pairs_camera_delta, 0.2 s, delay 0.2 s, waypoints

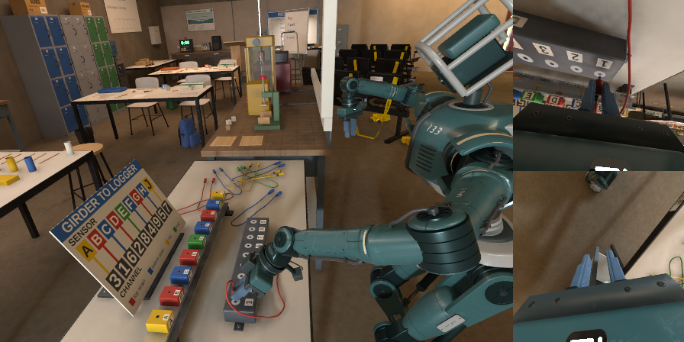R 407 -162 1353, 13 93 35, -82 30 -49, 29. L -47 301 773, -59 69 41, -12 43 -90, 13. Base. Camera 672, -6 -90 -42

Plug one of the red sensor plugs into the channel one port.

R: position x=+0 y=+0 z=+0 rotation rx=-0.1 ry=-0.6 rz=-0.1 | L: position x=+2 y=+14 z=+7 grip=-12
